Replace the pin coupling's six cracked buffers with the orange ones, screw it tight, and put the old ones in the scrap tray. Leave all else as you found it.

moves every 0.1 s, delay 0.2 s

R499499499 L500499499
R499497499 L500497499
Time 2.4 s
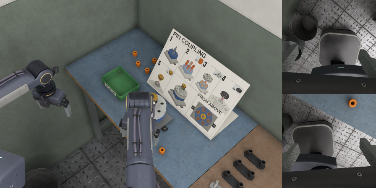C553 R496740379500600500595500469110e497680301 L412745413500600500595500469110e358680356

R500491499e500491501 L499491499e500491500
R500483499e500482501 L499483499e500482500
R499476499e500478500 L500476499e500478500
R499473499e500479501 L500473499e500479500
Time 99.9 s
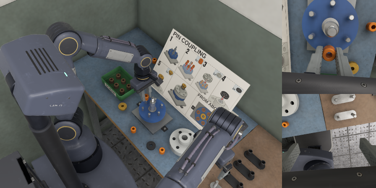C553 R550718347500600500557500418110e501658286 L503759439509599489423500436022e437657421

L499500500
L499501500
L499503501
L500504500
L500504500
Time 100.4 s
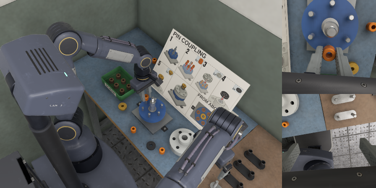C553 R550718347500600500557500418110e501658286 L503759439509599489423500436022e438657421

L499504500
L499505500
L499506500
L499506500
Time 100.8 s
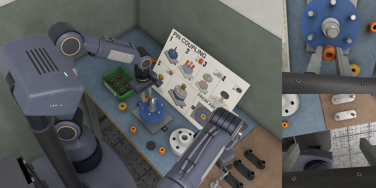C553 R550718347500600500557500418110e501658286 L503761439510599489423500436022e439657421

L499505500
L498505500
L498505500
L498505501
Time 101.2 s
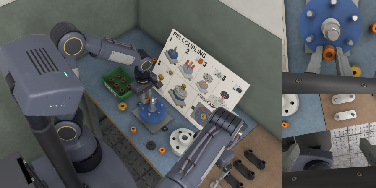C553 R550718347500600500557500418110e501658286 L503764439509599489423500436022e441658422

L499506501
L498505501
L498503501
hold
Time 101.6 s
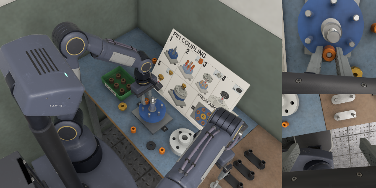C553 R550718347500600500557500418110e501658286 L503766439509599489423500436022e442658422

hold
L499499500500500500500
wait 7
L499499500500500500513
hold
hold
hold
hold
hold
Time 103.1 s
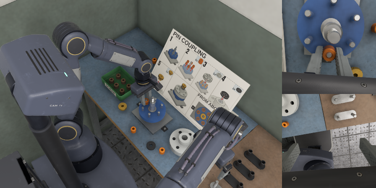C553 R550718347500600500557500418110e501658286 L503766439509599489423500436022e442658422

hold
L499500499
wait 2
L499498500
L499489500
L499478499501500500500
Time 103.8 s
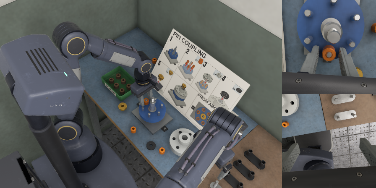C553 R550718347500600500557500418110e501658286 L503766439509599489423500436035e442658422

L497467495501499501500
L493463489502499502500
L488472478503498502500
L484488468503498503500
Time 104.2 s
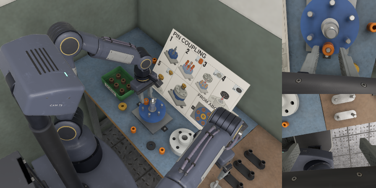C553 R550718347500600500557500418110e501658286 L503756437508599490424500435035e433656420

L481504461503497503500
L480516458503497503500
L481526462503497503500
L484532469503498503500
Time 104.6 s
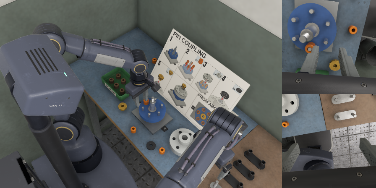C553 R550718347500600500557500418110e501658286 L497752426505600495426500433035e426656418

L489534479502498503500
L493531488502498502500
L496523495501499501500
L498515498
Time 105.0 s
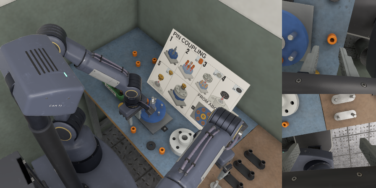C553 R550718347500600500557500418110e501658286 L490767412500600500429500430035e434655415

L499508500
L499502500500500500500
hold
hold
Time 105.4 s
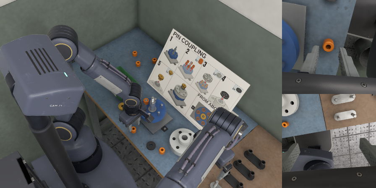C553 R550718347500600500557500418110e501658286 L490773411500600500429500430035e438655415

L499510500
L499520500
L500522500
L500517500
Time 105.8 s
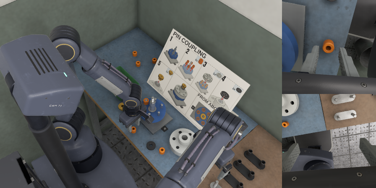C553 R550718347500600500557500418110e501658286 L489777411500600500429500430035e443656414

L499509500
hold
hold
L499499500500500500475
